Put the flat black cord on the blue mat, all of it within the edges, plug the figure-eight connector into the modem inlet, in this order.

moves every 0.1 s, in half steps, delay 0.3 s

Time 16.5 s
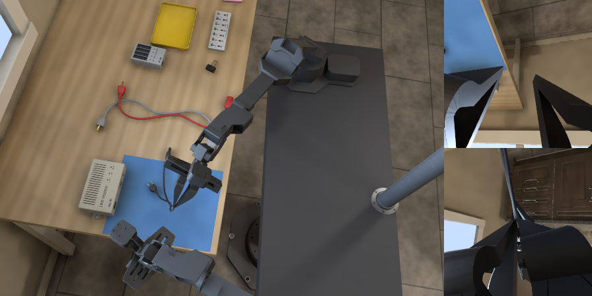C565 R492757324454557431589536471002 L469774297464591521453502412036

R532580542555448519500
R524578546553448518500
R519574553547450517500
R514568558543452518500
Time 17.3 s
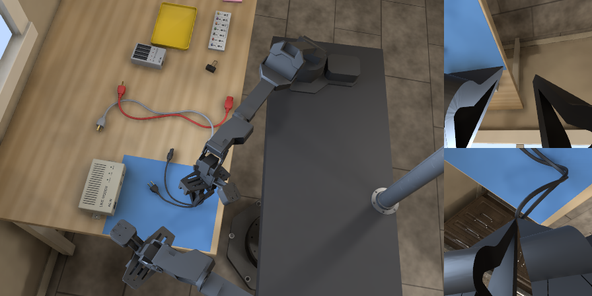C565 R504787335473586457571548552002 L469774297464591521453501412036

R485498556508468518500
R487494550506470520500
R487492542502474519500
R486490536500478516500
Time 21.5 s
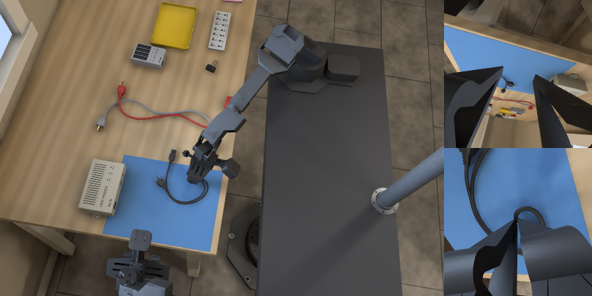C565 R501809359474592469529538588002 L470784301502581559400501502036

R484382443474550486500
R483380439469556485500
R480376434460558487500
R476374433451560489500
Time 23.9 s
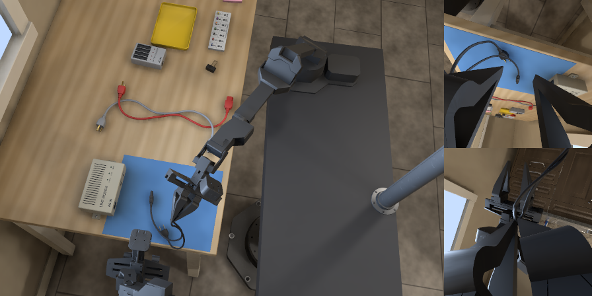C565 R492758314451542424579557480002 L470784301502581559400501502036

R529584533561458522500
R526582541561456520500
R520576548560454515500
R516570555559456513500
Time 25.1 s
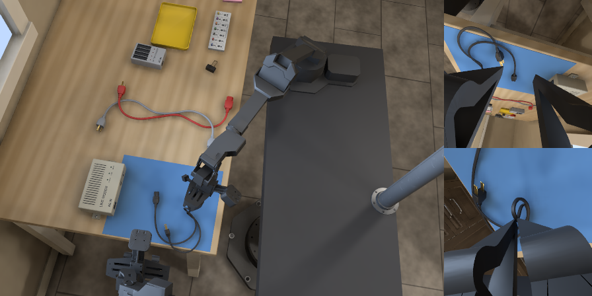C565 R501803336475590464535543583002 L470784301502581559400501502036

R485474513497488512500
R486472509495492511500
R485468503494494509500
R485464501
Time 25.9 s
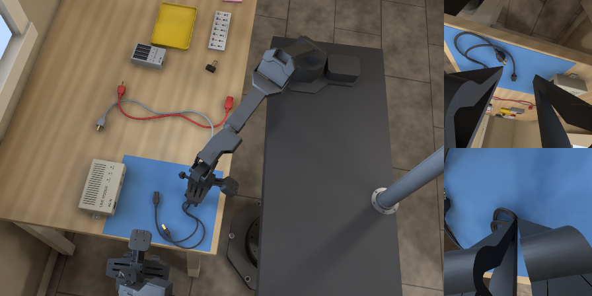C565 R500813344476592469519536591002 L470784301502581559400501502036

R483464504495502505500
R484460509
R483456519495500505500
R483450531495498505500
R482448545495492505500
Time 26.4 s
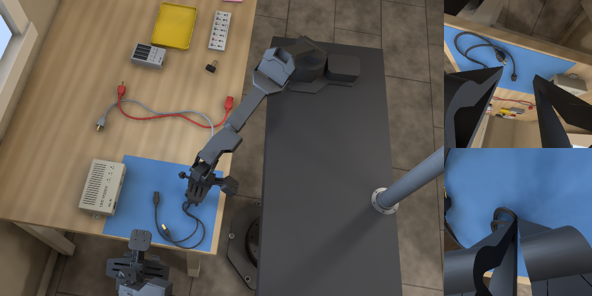C565 R500813344476591468517537591001 L470784301502581559400501502036

R482446553493488505500
R483446556493482505500
R488450555491480504500
R491456549491480504500
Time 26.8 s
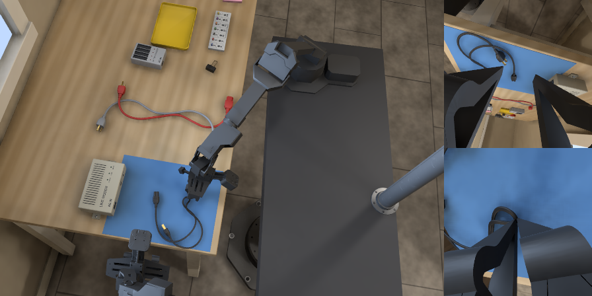C565 R500813349477592468513536593002 L470784301502581559400501502036

R492462543491486504500
R493464531491492504500
R493466521493496505500
R492466510
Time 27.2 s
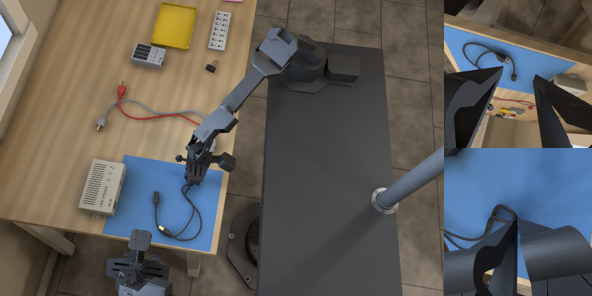C565 R500812359482592465501536593002 L470784301502581559400501502036

R491466504492500506500
hold
hold
hold
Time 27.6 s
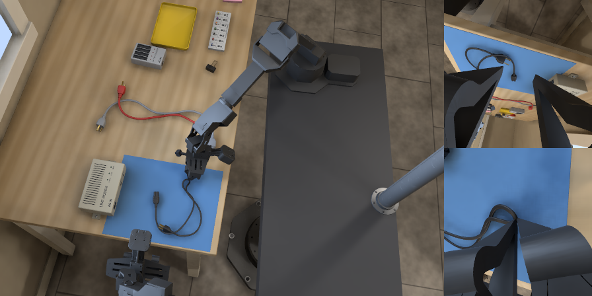C565 R500813363484592464499536593001 L470784301502581559400501502036

R490466500495502505524
hold
hold
hold
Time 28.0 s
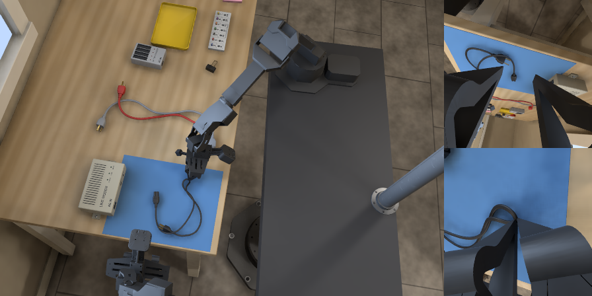C565 R500813363483591463498537593001 L470784301502581559400501502036

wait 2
R488474508
R488466510
R491454512 L495486505
R494434517 L497490514
R496410520 L498494528502498502500
R501390523 L500502555502494500500
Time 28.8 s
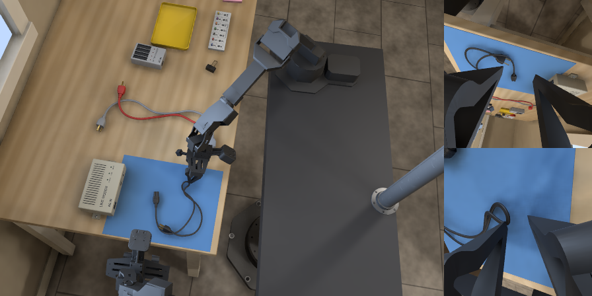C565 R500812363483591462498538592025 L470784301502581559400501502036

R508382530496500507500 L504510583502492500500
R519388551498500508500 L503512605504490501500
R529396574502498511500 L502514617505488503500
R538404597503498513500 L502516621505486503500
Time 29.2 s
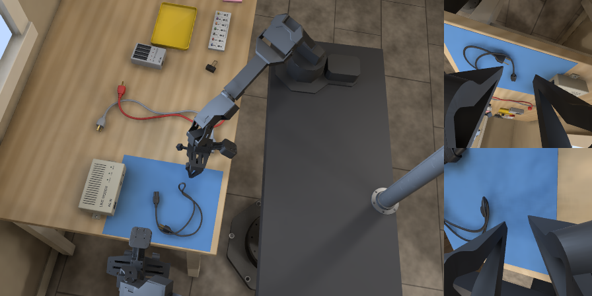C565 R501806366483592463499537593025 L470785303501581559400502500036

R545410612505496515500 L500516619507486504500
R549414620504498517500 L500520611507486504500
R551416622502498519500 L496522600507488504500
R551420622501498521500 L494528581
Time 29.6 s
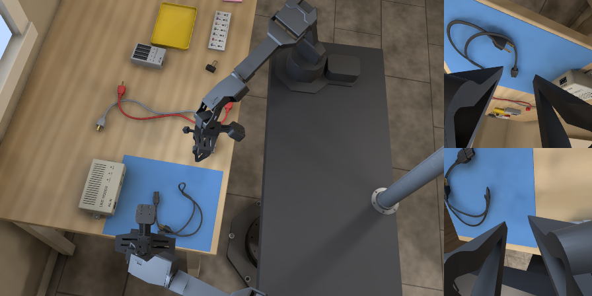C565 R506794376481592466496534594025 L472790320499581559400504493036

R550426624499500524500 L491528566
R550430624498502526500 L489524549
R550432624498502528500 L488516536
R549436620497502530500 L490506526
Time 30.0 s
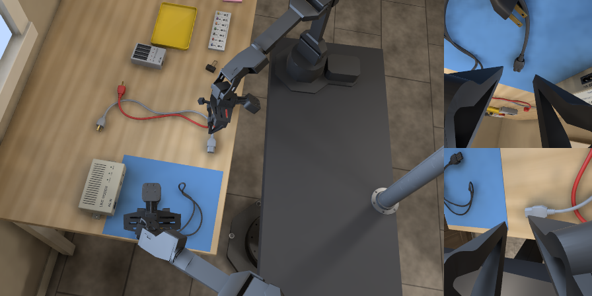C565 R514784396475592469492530595025 L473797336496580560401504487036

R545442610495504530500 L489498520
R536452588496504528500 L490490516
R525464563495504521500 L491486514
R513476536
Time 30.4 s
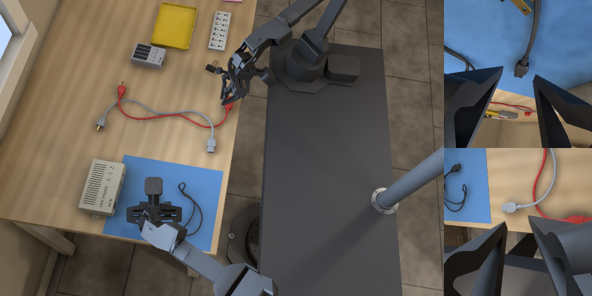C565 R523774416463588469489528595025 L473803342495580560401504487036

L491482512
R501488506
hold
hold
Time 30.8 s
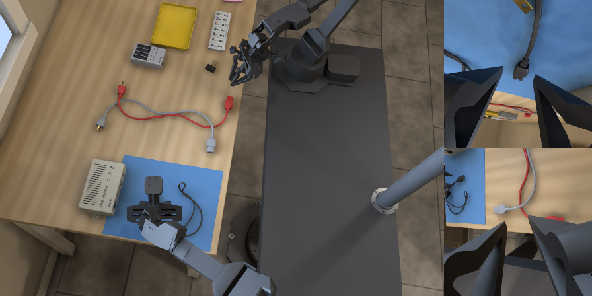C565 R528769428453583469487529595025 L473805343495580560401504486036

L491484514503498503495
L490490518504496501500
L486498526504496499500
L483502529502496498500
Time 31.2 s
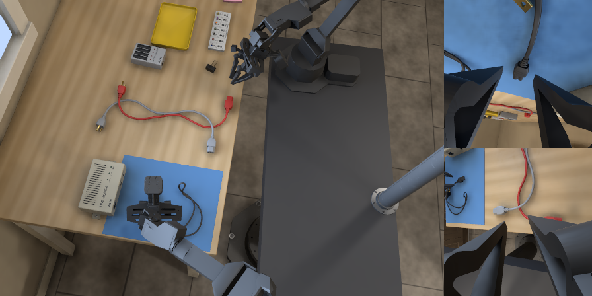C565 R528769429452582469487528595025 L473805343495580560401504486036

L485504531
L488506528502498500500
L492502525
L491498521
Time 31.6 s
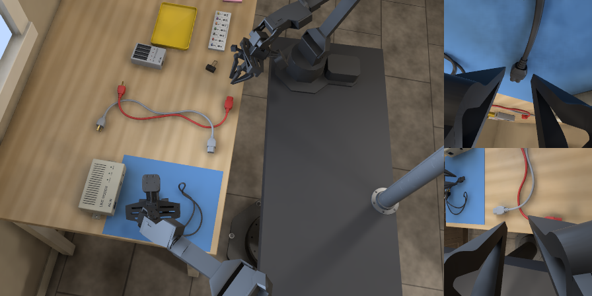C565 R528769429452582469487528595025 L471807345495580560402507484031

L490494516
L492494517
L497492516
L497490514503500503495
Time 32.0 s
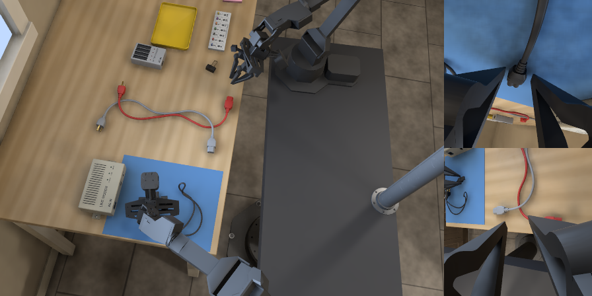C565 R528769429452582469487528595025 L471810347496580560402507483031

L499488512
L501488513503502503495
hold
L503488513502502502495
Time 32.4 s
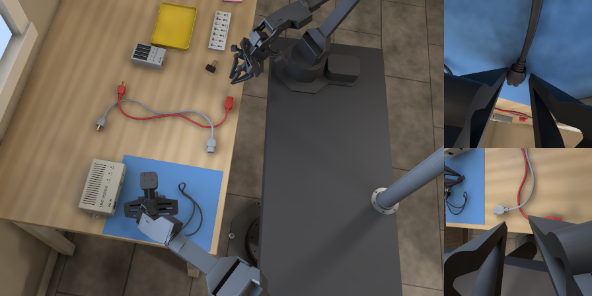C565 R528769429452582469487528595025 L470810348495580560402507483025

hold
L503488513502500502495
hold
hold
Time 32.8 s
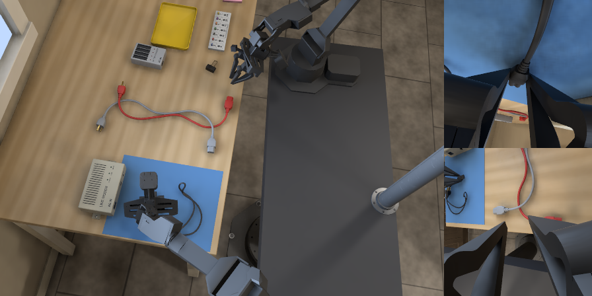C565 R528769429452582469487528595025 L470810348495580560402507483019

L502480511502502502490
L498472508
L493456505502498502500
L485442501503492503500
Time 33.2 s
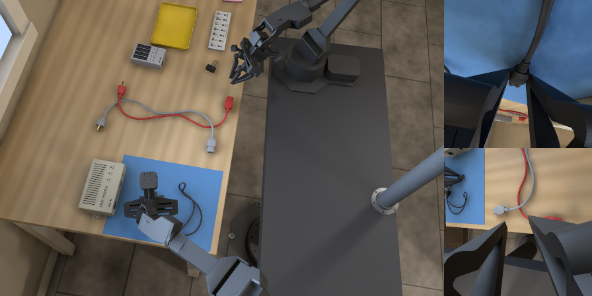C565 R528769429452582469487528595025 L470810348495580560402507482018

L478434497503480503500
L470428495505464505500
L464432494505450505500
L468444495505440507500
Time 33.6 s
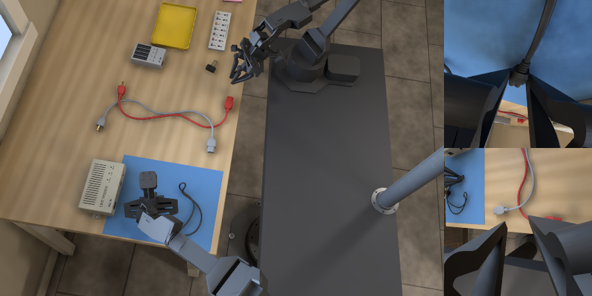C565 R528769429452582469487528595025 L470810347495581559402509480018

L472454496503436505500
L476456497503434507500
L474456496501434506500
L472456496500436508500
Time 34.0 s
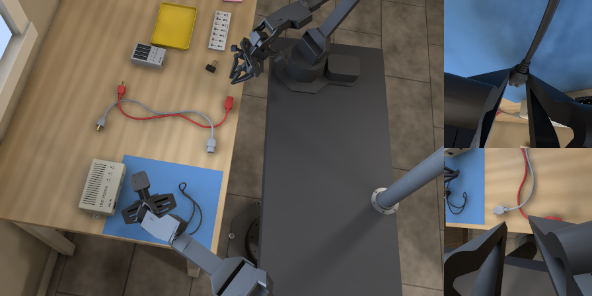C565 R528769429452582469487528595025 L465807345480582554413511451018

L471456493500438508500
L471456493500438508500
L468456495500436508500
L468462495499438506500
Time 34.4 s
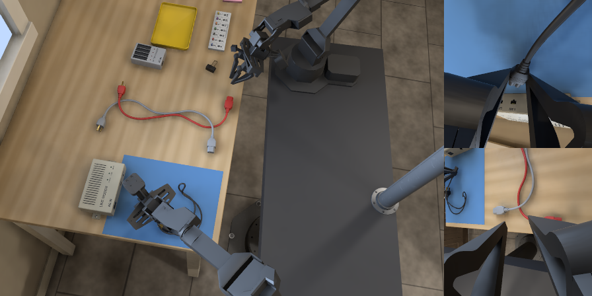C565 R528769429452582469487528595025 L463808343463584540441512420018

L468476495497442503500
L468484495497450503500
L463484500497464503500
L462484504499478504500
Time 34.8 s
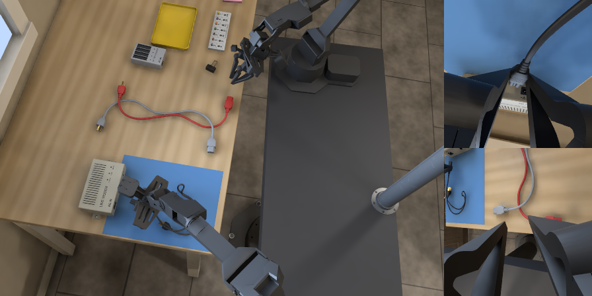C565 R528769429452582469487528595025 L459805341451584522476512404018

L461482508
L463480508503494505500
L466480505
L470480504
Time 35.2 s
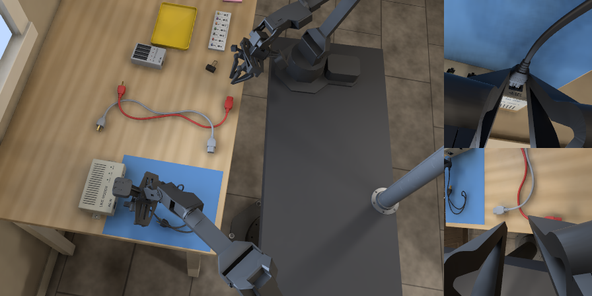C565 R528769429452582469487528595025 L455807340448585510496509400018

L476478505
L482478506
L486476507
hold
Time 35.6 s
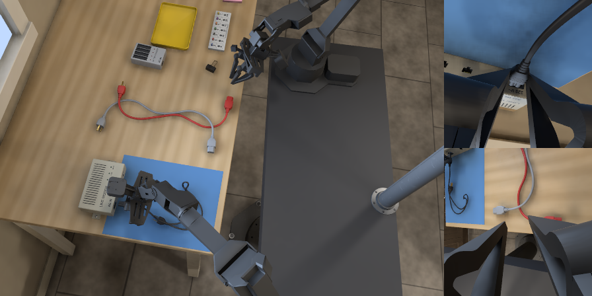C565 R528769429452582469487528595025 L451807340447585509498509400018

L488476506
hold
hold
hold
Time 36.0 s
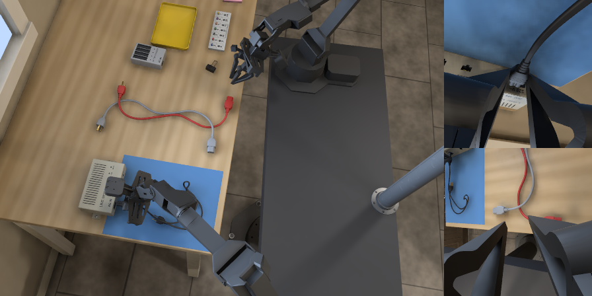C565 R528769429452582469487528595025 L450807340447585509498509400018

hold
hold
hold
hold
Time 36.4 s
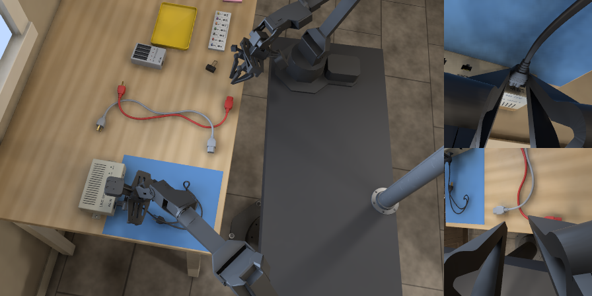C565 R528769429452582469487528595025 L450807340447585509498509400018

L497480503
L502480498505500503500
L515484495508502502500
L523478491510502502500
L516460493513502505500
L505452497513502507500
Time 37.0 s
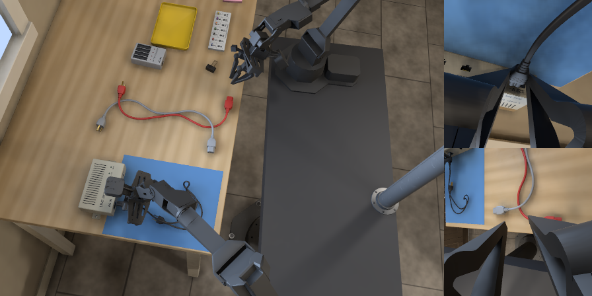C565 R528769429452582469487528595025 L450808340448585509498509400018

L489452502
L477454503
L472452506
L471454510508500508500
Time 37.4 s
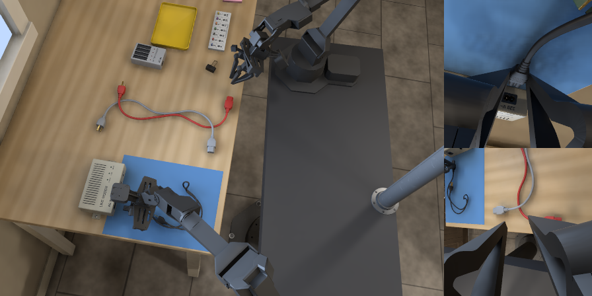C565 R528769429452582469487528595025 L454812338450586511497511401018

L475462509
L482470508
L484474509
hold
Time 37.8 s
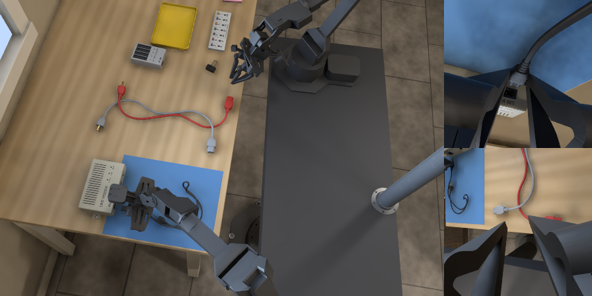C565 R528769429452582469487528595025 L452810338449585513497513401018

hold
hold
L489478504
L487478505
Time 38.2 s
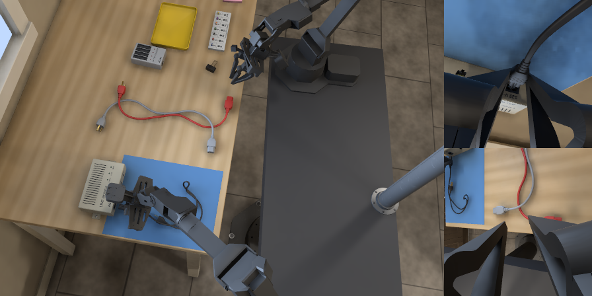C565 R528769429452582469487528595025 L451809338448585514496514401018

L483478504
L480480506
L481478504505498505500
L481478504
L482476506
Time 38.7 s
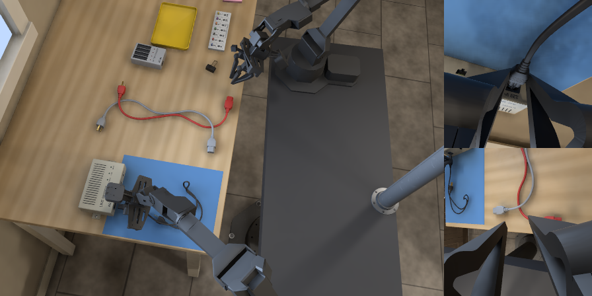C565 R528769429452582469487528595025 L450809339448585514496514401018

L480476508
L482476508505500505500
L482478506505500505500
hold
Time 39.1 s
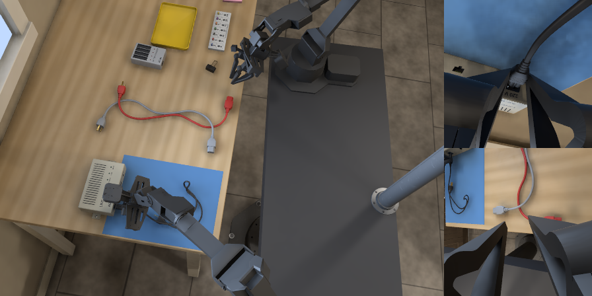C565 R528769429452582469487528595025 L449809338448584514497514401018

L482476506
L483474504
L479472501505500507500
L480472498
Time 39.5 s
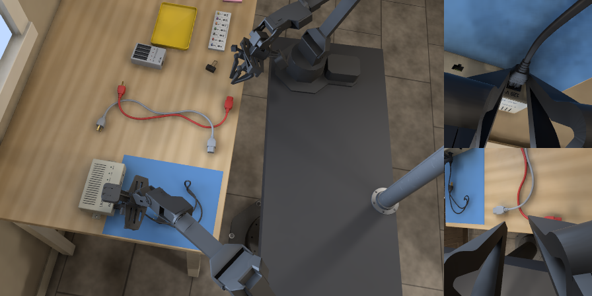C565 R528769429452582469487528595025 L448809339448584514497515401018

L480470496
hold
L481468494
hold
hold
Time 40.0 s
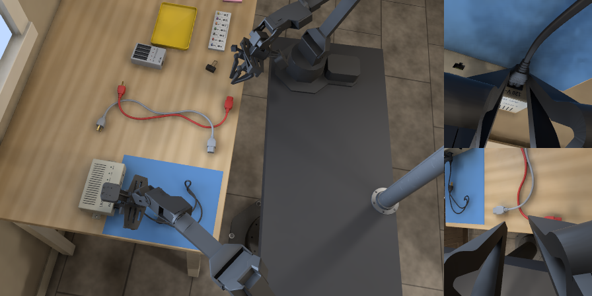C565 R528769429452582469487528595025 L447808339447584515496515401018

L477468493
L473468492503498505500
L467466491
L459464489501498504500
L450462487
L444462483
L443460481503496507500
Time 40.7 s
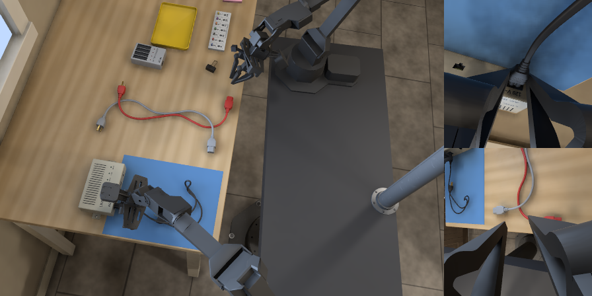C565 R528769429452582469487528595025 L447808339448584515496515401018

L443460479
L445462480
L447462480
L451464483
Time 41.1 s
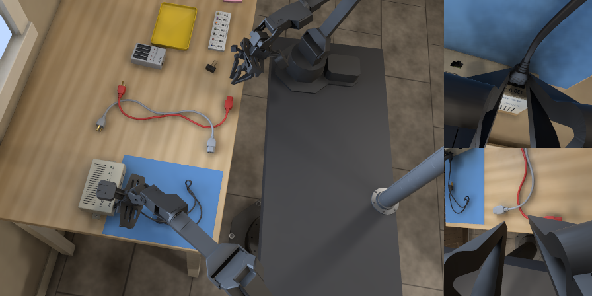C565 R528769429452582469487528595025 L445808340450586514495513401018

L456468486
L458468487
L459468489
L460466487
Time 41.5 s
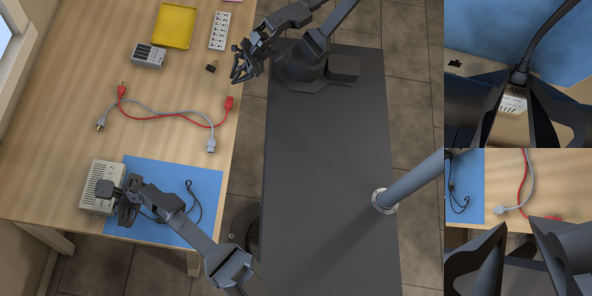C565 R528769429452582469487528595025 L444809340451586513495512401018

L458466487
L458464485
L460464485
L468466489
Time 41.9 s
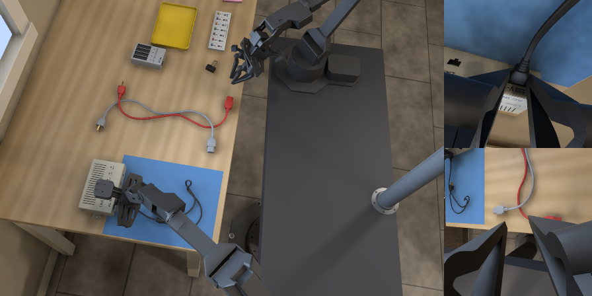C565 R528769429452582469487528595025 L444809340451586513495512401018

L475468490
L486470497
L496470501
L502472502
L505472505
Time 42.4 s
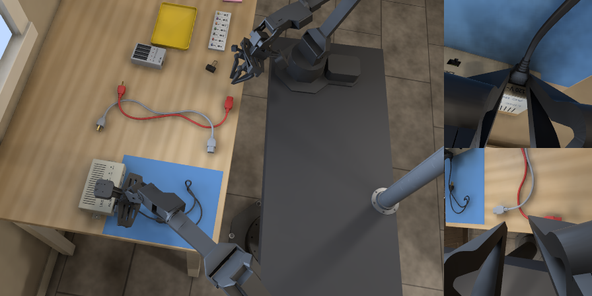C565 R528769429452582469487528595025 L444809340450586512495511401018

hold
hold
L497476505
L491476504506498501522
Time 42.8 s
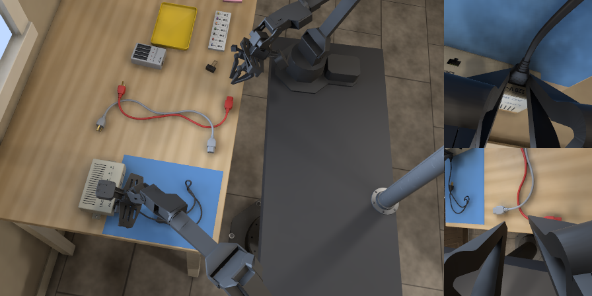C565 R528769429452582469487528595025 L444809340447584513495512401018

hold
L489476504
hold
hold
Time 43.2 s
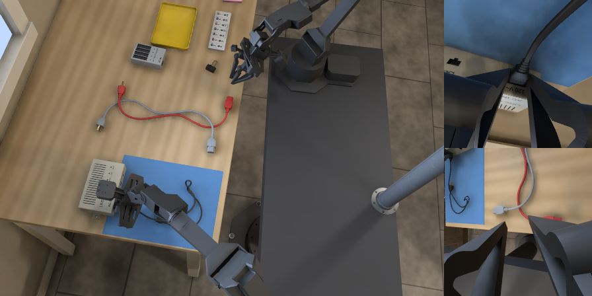C565 R528769429452582469487528595025 L444809340448584513496513401033

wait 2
L493470503
L498462502
L506446499
L515426497
L524398495
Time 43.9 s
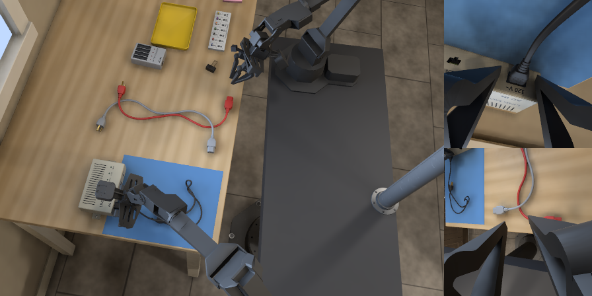C565 R528769429452582469487528595025 L444809340448584513496513401040

L532378493505504507500
L545374483501508506500
L556374471497514505500
L569376458493518505500
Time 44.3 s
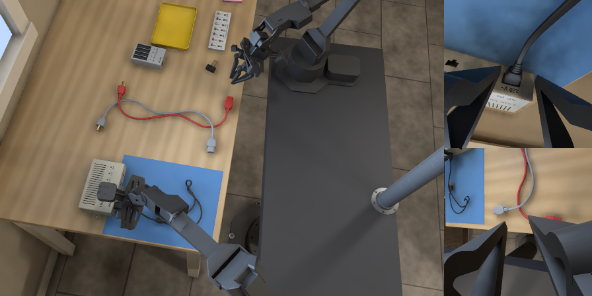C565 R528769429452582469487528595025 L446807338449585512497512401040

L578378452493520505500
L581382448491520504500
L578392454493518505500
L562408463495516503500
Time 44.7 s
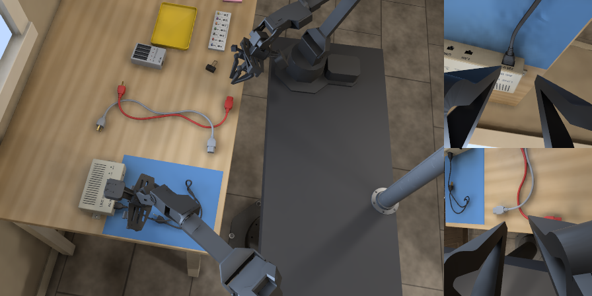C565 R528769429452582469487528595025 L455794333450586512490508401040

L543424473497510503500
L524442483
L512456492503502505500
hold
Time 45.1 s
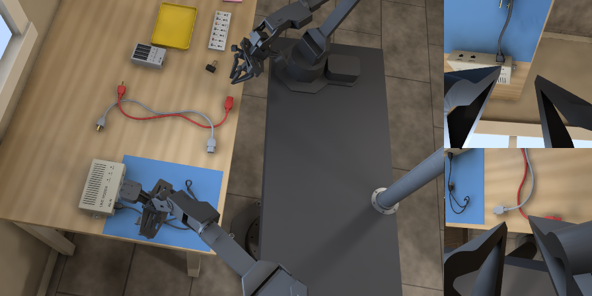C565 R528769429452582469487528595025 L467781326452587511480501402040

hold
hold
hold
L502462502
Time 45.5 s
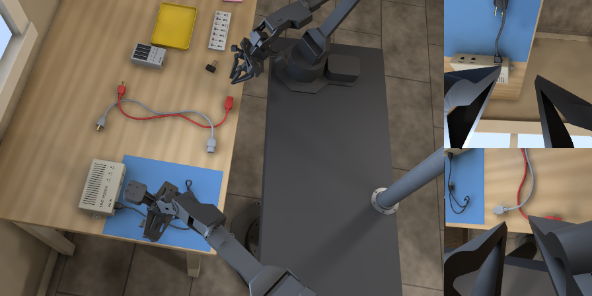C565 R528769429452582469487528595025 L470779323453588510478499402040

hold
hold
hold
hold
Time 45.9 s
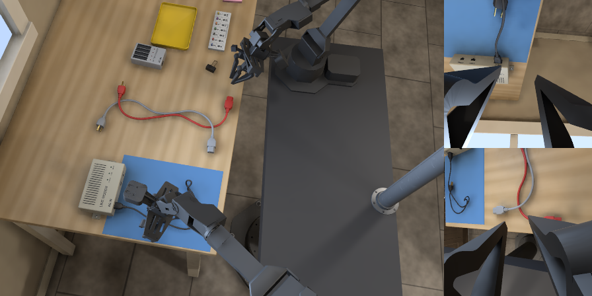C565 R528769429452582469487528595025 L470779323453588510478499403040

hold
hold
hold
hold
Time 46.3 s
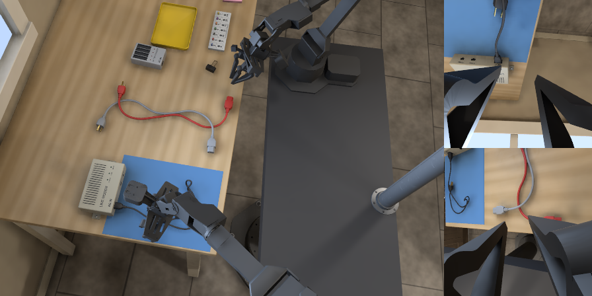C565 R528769429452582469487528595025 L470779323453588510478499403040

done
